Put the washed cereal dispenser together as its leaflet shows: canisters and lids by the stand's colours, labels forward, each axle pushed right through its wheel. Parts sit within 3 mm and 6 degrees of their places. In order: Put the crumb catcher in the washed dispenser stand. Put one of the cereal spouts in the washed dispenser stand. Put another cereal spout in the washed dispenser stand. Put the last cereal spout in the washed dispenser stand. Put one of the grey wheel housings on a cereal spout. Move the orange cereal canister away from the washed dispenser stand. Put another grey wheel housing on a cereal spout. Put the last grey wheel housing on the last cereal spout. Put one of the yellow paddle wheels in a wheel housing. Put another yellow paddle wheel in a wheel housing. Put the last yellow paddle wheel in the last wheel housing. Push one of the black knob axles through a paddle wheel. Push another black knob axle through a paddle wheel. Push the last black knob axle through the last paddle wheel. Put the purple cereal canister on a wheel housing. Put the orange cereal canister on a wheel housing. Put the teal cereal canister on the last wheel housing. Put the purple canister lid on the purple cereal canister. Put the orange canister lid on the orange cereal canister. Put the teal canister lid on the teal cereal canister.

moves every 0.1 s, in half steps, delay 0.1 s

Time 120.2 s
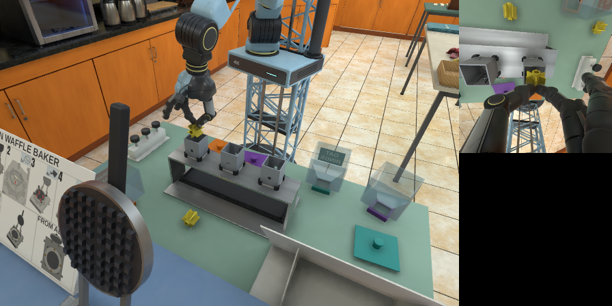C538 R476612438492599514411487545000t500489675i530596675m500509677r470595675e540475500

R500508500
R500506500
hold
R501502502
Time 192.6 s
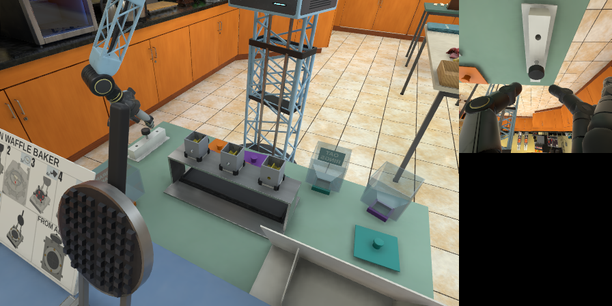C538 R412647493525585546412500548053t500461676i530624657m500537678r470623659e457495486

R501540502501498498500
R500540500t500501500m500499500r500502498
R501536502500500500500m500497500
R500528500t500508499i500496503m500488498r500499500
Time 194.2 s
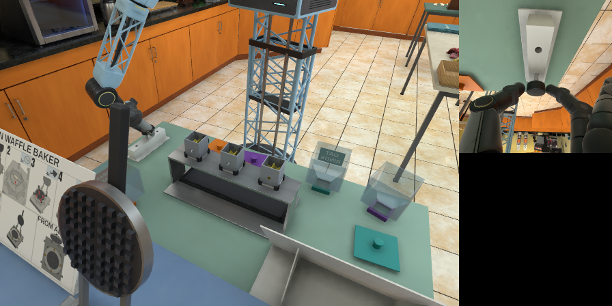C538 R412658493526585547412500548035t500470676i530625657m500528678r470625657e456505486

Rt500509497i500497503m500486495r500497503
Rt500516494i500493506m500474490r500493506
Rt500520492i500491508m500469487r500493506
Ri500492506r500492506
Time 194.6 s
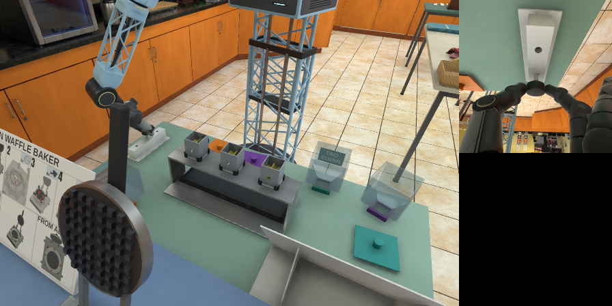C538 R412658493526585547412500548032t500472676i530622659m500526677r470622659e456505486

Rt500521492i500492506m500469487r500492506
R500494500i500492506m500469488r500492506
R500472500i500492505r500492505
R500448500i500492505r500492505
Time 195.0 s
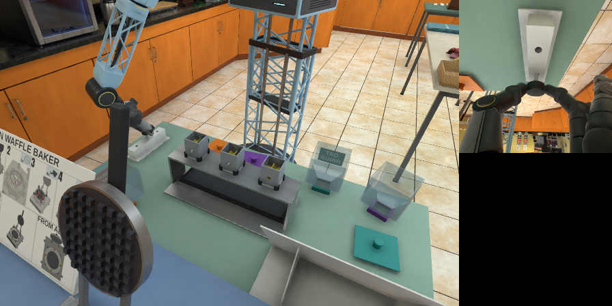C538 R412657493526585547412500548030t500473675i530612667m500526677r470612667e456504486

R502434499
R508434498t500520493i500494503r500493504
R535450493
R568466484i500495502r500495503
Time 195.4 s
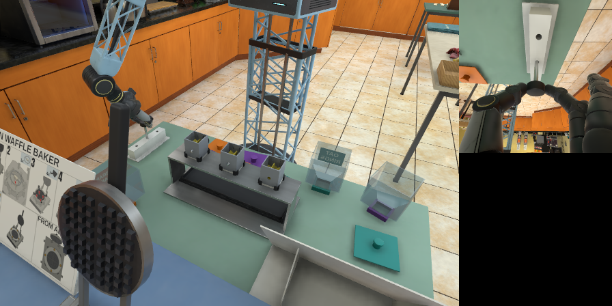C538 R413644493525585546412500548031t500473675i530603673m500526677r470603673e459490485

R601478475i500495502r500496502
R618482468i500495502
R630486467
R631488465500500500500
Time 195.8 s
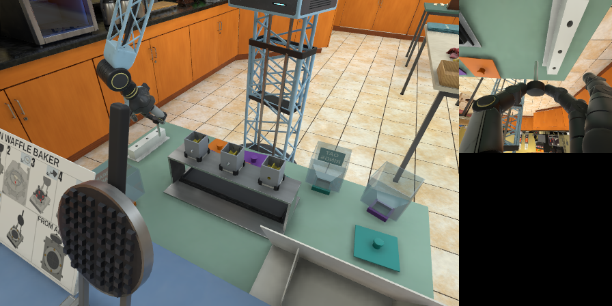C538 R434640488525585547412500548030t500473675i530597675m500526677r470598675e471480478

R629490463493500504500i500498501r500498500
R629492465484500509500
R629490465476500511500
R629490463471500514500m500469487r500499501
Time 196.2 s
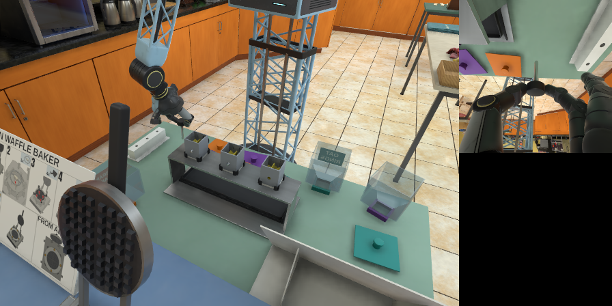C538 R458639481522588542412500548030t500473675i530595676m500526677r470596676e483471473

R630492459465500518500
R628492459462500521500
R622492461460500521500
R614492461458500522500
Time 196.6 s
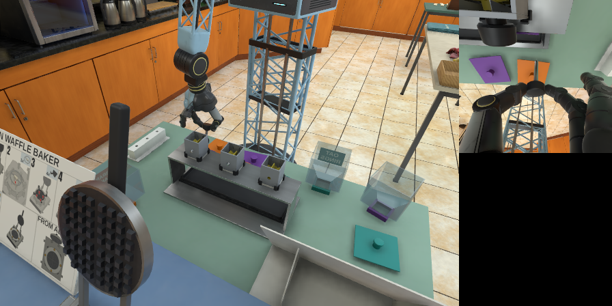C538 R487637471509598517412499547030t500473675i530595676m500526677r470595676e499454472

R606496461458500522500
R600496463458500522500e534498489
R597498461458502520500e555514475
R599498459456500520500e574530466
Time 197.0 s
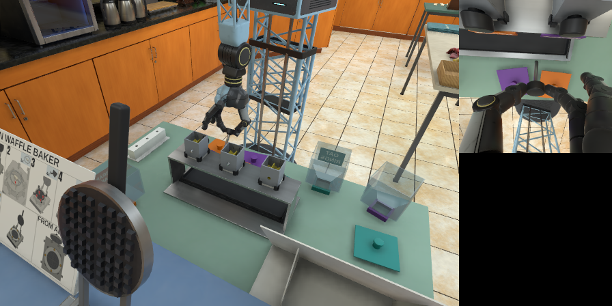C538 R508636463493599489412499547030t500473675i530595676m500526677r470595677e508453470

R598500457456500522500
R595502454455500525500
R594502450453500525500
R596504447449500526500e639592456
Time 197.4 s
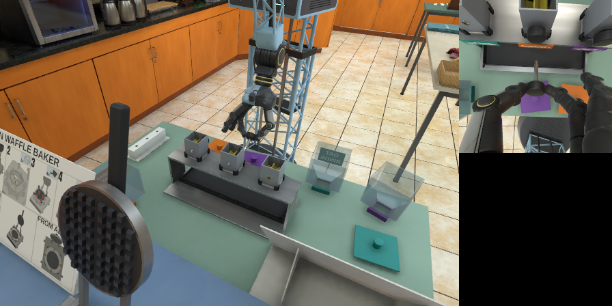C538 R526636455480591463412500547030t500473675i530595676m500526677r470595677e523459464

R595504443447500527500e654604465
R596506441446500529500
R580506445455500525500
R560508453465500518500
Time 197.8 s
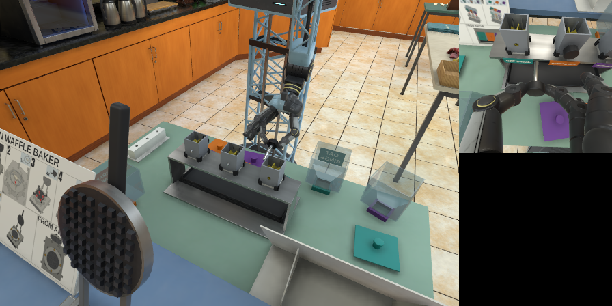C538 R545635443466568435412500547030t500473675i530595676m500526677r470595677e552478457

R532506464478500510500
R511506478
R499502488
R494500491
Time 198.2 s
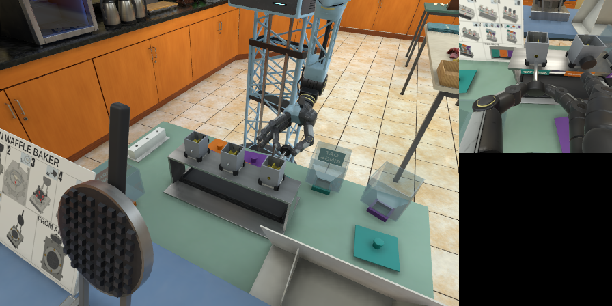C538 R553636435460554426412500547030t500473675i530595676m500526677r470595677e564489457

R494500493
R497500495
R499500496
R497500497
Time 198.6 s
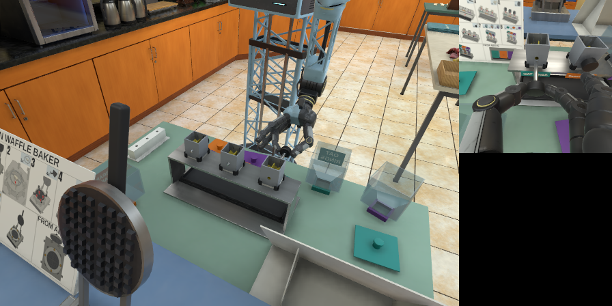C538 R552636434460553425412500547030t500473675i530595676m500526677r470595677e563489456

hold
hold
hold
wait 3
R497500497
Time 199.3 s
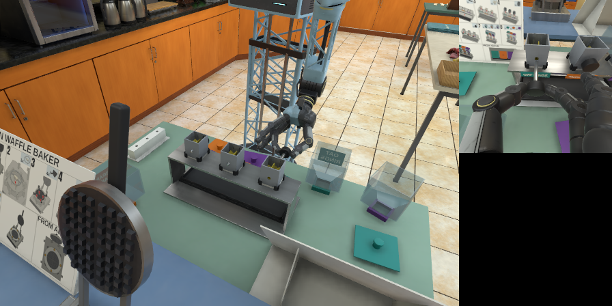C538 R552636433460553425412501547030t500473675i530595676m500526677r470595677e563488456

R496502493498502501500
R494502491
R495500491
R495498489
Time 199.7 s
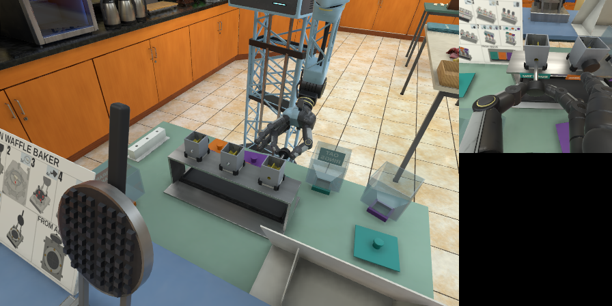C538 R551637432460553425412501548030t500473675i530595676m500526677r470595677e562489456

R493500489e502498501
R494500491
R495500491
R495498491
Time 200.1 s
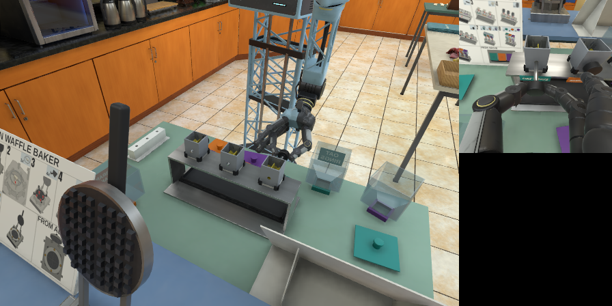C538 R550637429460553425412501548030t500473675i530595676m500526677r470595677e562488456

R494500491
R494498491
R494498491
R494500491
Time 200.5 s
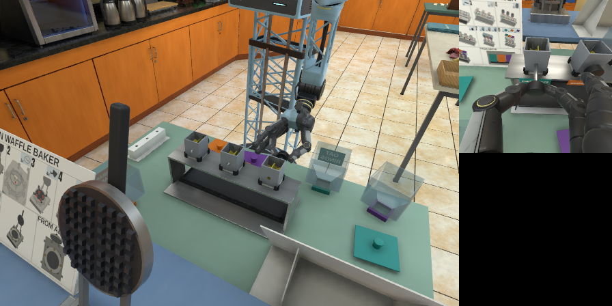C538 R549637427460553425412501548030t500473675i530595676m500526677r470595677e561488456

R495500491
R495500489
R495498489
R494500491
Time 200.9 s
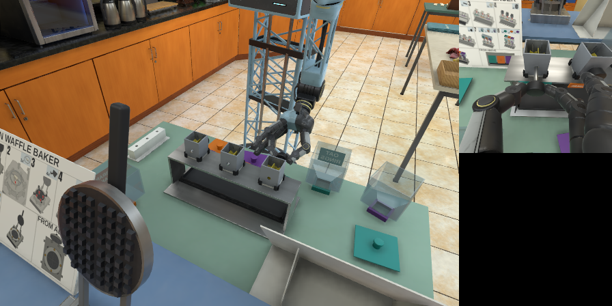C538 R547637425459553425412501548030t500473675i530595676m500526677r470595677e560488456

R495500491
R495500491
R495498491
R494498491
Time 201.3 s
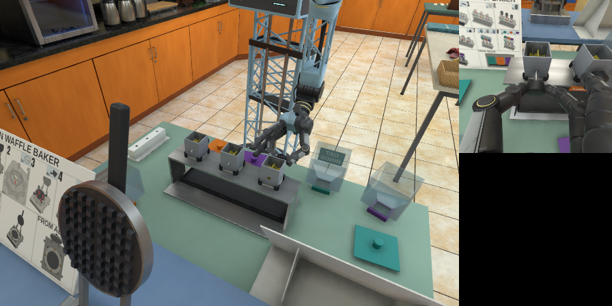C538 R546637423460553425412501548030t500473675i530595676m500526677r470595677e559487456

R494500491
R494500491
R495500491
R495500489
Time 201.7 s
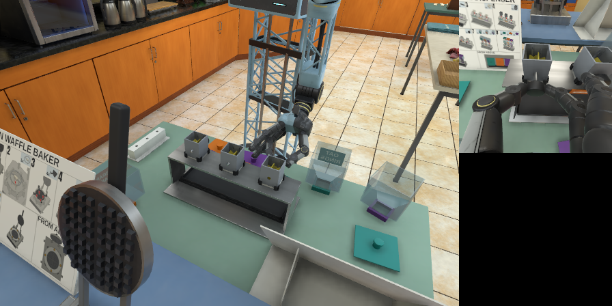C538 R545637421460553425412501548030t500473675i530595676m500526677r470595677e558487456

R493500489
R493500489
R494498491
R495500491
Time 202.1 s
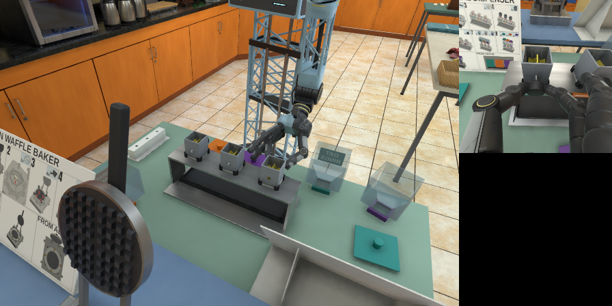C538 R544637419460553425412501548030t500473675i530595676m500526677r470595677e557487456

R494500491
R494500491
R501500502
hold
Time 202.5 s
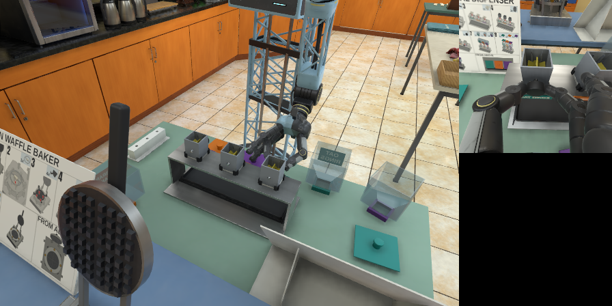C538 R543637418460553425412501548030t500473675i530595676m500526677r470595677e556486456

hold
R500500500
hold
hold
R501500504
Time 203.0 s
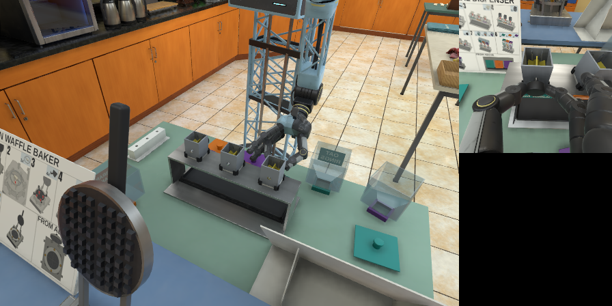C538 R544637418460553425412501548030t500473675i530595676m500526677r470595677e556487456

R502500508
R502500508
R503500505
hold
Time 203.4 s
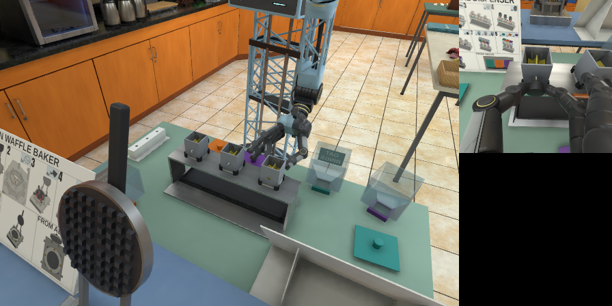C538 R544637419460553425412501548030t500473675i530595676m500526677r470595677e557487456

hold
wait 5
R499498502502500499500
hold
R498498499502502499500
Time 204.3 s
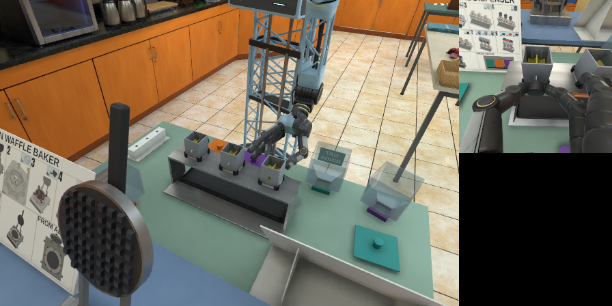C538 R544637419460553426412500548030t500473675i530595676m500526677r470595677e556486456

R497500495
R495500491
R495500491
R495500491
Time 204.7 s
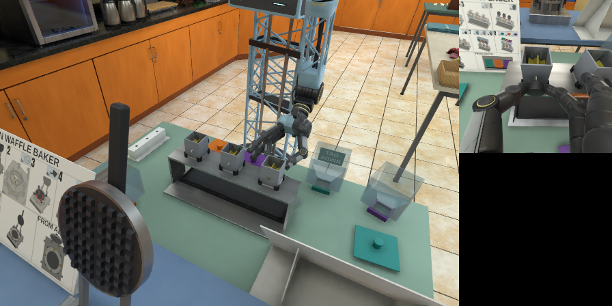C538 R544637418459554426413500549030t500473675i530595676m500526677r470595677e556486456

R495500491
R494500491
R494500491
R496500493
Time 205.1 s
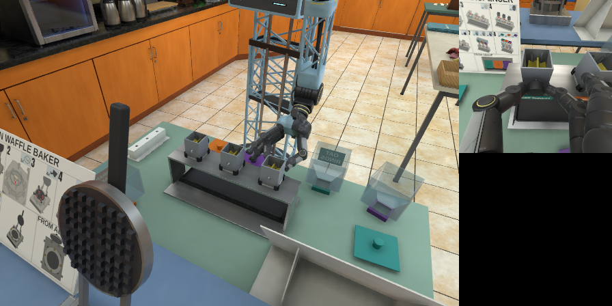C538 R543637417459554426413500549030t500473675i530595676m500526677r470595677e555486456

hold
R500500500
hold
hold
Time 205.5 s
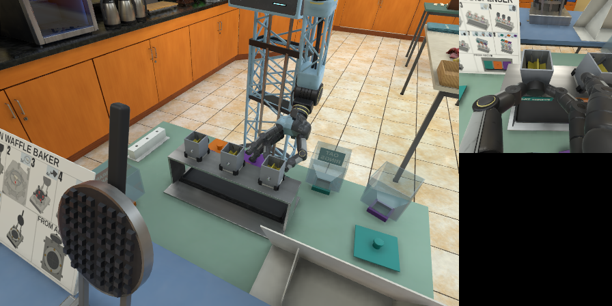C538 R543636416459554426413500549030t500473675i530595676m500526677r470595677e555486456

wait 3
Rt500514496m500477492
Rt500504499m500493498
Rt500499500m500500501
Rm500501500
Rt500499500
Rm500500499
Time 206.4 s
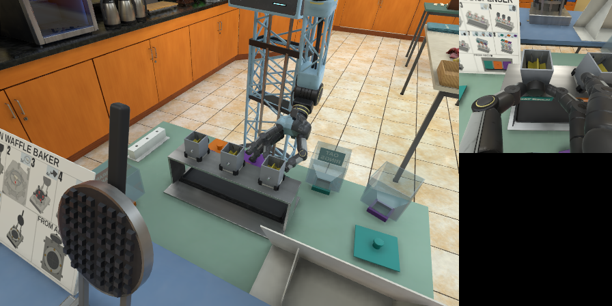C538 R543636416459554426413500549035t500471676i530595676m500528678r470595677e555486456

Rt500497500m500502500
R498500501t500492500i500511494m500506500r500511494
Rt500492500i500517491m500507500r500517491
Rt500495500i500517490m500505500r500521487
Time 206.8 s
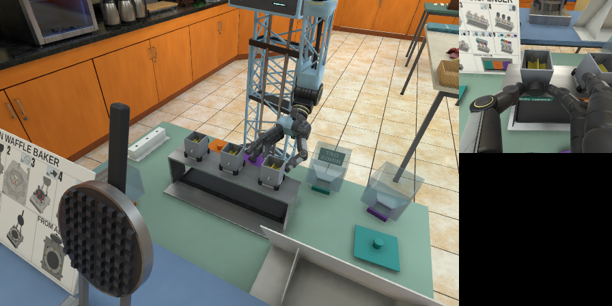C538 R543637416459554426413500549045t500465676i530602672m500533678r470604672e555486456

Ri500514491m500501500r500515490
Ri500518487r500510492
R501500502r500509493
R505498511i500509492
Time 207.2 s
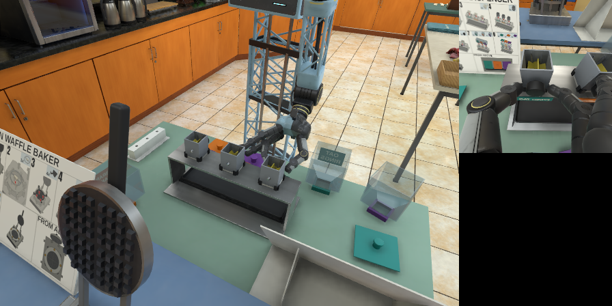C538 R543637416459554426413500549048t500463676i530623659m500534678r470620661e555486456

R512496520i500502498
R516494527i500501499r500502498
R516494529i500502498
Ri500504496
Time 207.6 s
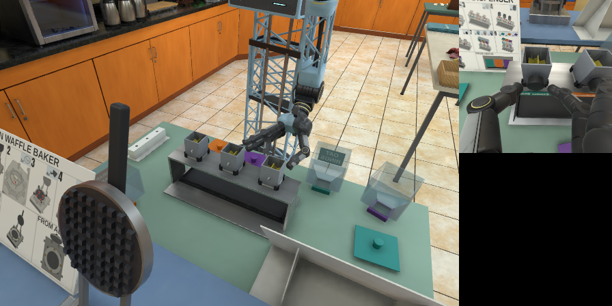C538 R545636420459554426413500549048t500463676i530622659m500534678r470624658e556485456

R503498505i500503497
Ri500504496
hold
Rm500501500
Rt500490503i500498501m500510503r500495504
Rt500472506i500492507m500525505r500484512
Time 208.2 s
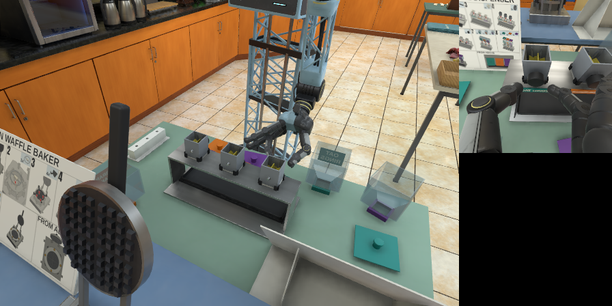C538 R546635422459554426413500549048t500463676i530622659m500534678r470624657e557485456

Rt500454503i500481513m500545502r500474517
Rt500454498i500476514m500545498r500473516
Rt500469495i500482510m500531495r500480510
Ri500487506m500515496r500489505
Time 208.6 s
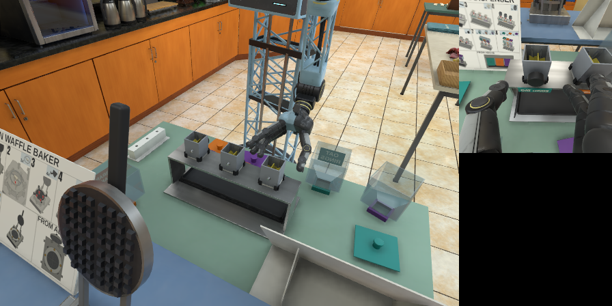C538 R546635422459554426413500549140t500419680i530600674m500582681r470598675e557485456

Rt500491496m500505498
Rt500494498
R501496502502498501500t500499499i500496501m500498500r500497501
R500482500515488508500t500505500i500493500m500494500r500493500
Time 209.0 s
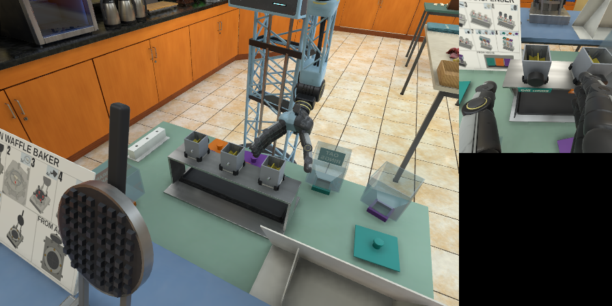C538 R546635422459554426413500549153t500407676i530591678m500590678r470591678e557485456

R503464495527478516500t500509500i500491500m500491500r500490500
R512452491539468521500t500507500i500495500m500496500r500496500
R523452485544460523500t500503499i500497499m500496499r500496499e524390535
R534456479546454523500t500502500i500497500m500498500r500498500e534396541
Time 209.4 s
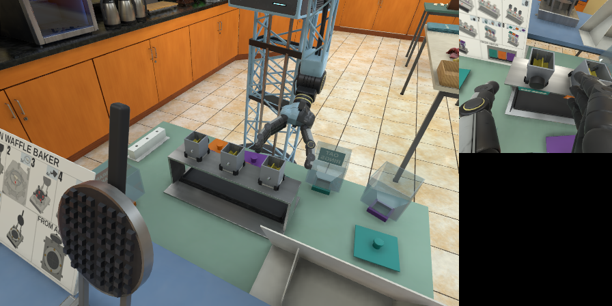C538 R547629421465563431407481531143t500416677i530582679m500582678r470582678e560467461

R545460475546452523500t500502500
R551466474545452521500t500504501i500498501m500498501r500497501
R559472472543450520500t500500499i500499500m500499500r500499500
R564478470540448518500t500501500r500499500
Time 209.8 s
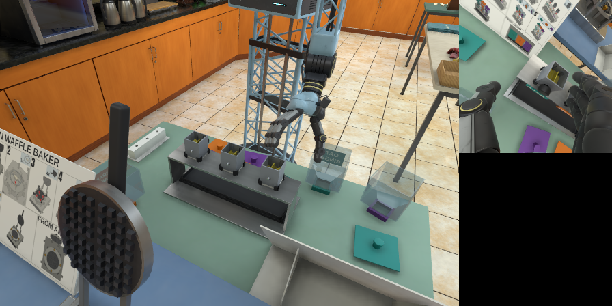C538 R557622416475578443408462489138t500418677i530580679m500579679r470579678e569451469

R568484469538446517500t500506501i500497500m500497500r500497500
R575488469537444515500t500501500i500501500m500500499r500501500
R579492470535442513500t500499500m500501500
R583494471532440512500t500497499
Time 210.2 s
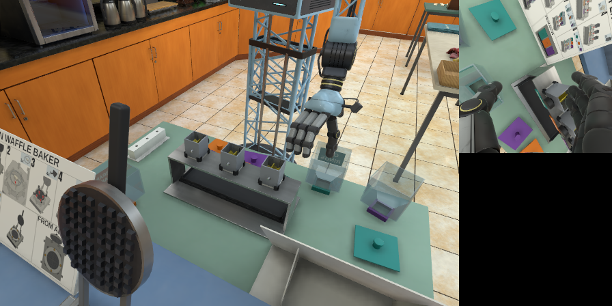C538 R572619410485589457426461445134t500421677i530579679m500578678r470578678e587448478

R584498473532440512500i500500499
R586502475529438509500
R589506478527438507500
R587508478526438505500
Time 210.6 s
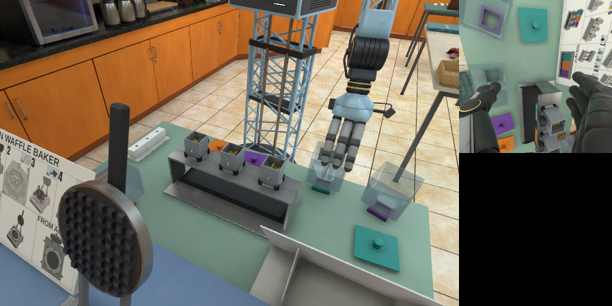C538 R590619405494596473462472412138t500418676i530579678m500579678r470579678e601453482

R593512483524436504500
R595512485521436501500
R592516490520434499500
R592516494518434497500
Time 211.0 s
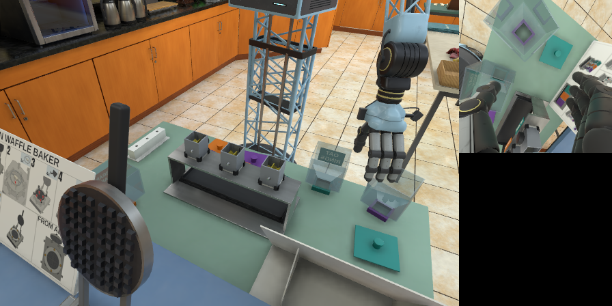C538 R610621402500599488507488401138t500418676i530579678m500579678r470579678e602461479

R590520503516434498500
R588518510511436501500
R579518516507440502500
R562516521503452503500
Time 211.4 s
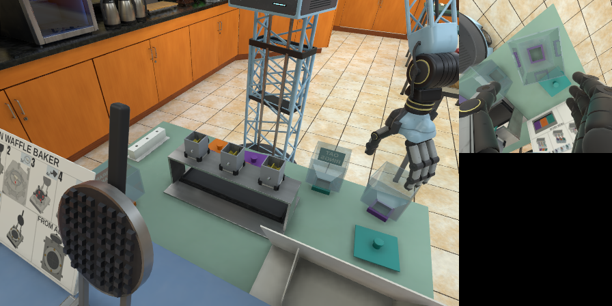C538 R625625402502600498547497412138t500418676i530579678m500579678r470579678e602468476

R538516519501468504500
R518518512501486502500
R505520505500496500500
R498516501
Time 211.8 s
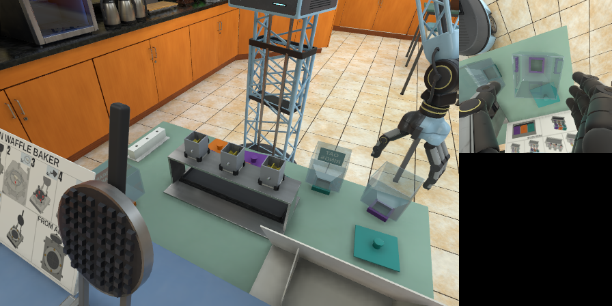C538 R635628406499600500567500426138t500418676i530579678m500579678r470579678e606472477

R500508500
hold
hold
R498500501
